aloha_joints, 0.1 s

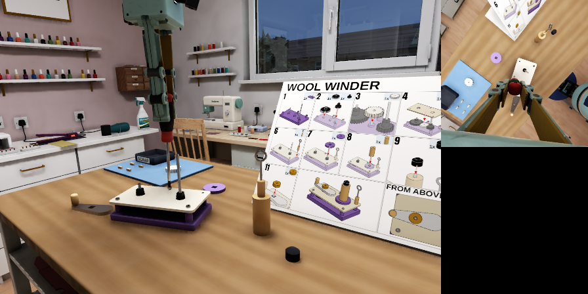R joints -9 26 117 0 38 78, 666 104 222, 0 0 -100, -93 -36 0, 31. Torso joints 160. Base. Camera 208 -296 270, 84 49 -22, 50 -87 -4
[-0.163, 0.447, 2.037, -0.005, 0.658, 1.365, 0.17, 0.160, 0.000, 0.000, 0.000]

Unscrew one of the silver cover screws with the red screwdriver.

[-0.163, 0.445, 2.041, -0.005, 0.657, 1.695, 0.00, 0.160, 0.000, 0.000, 0.000]
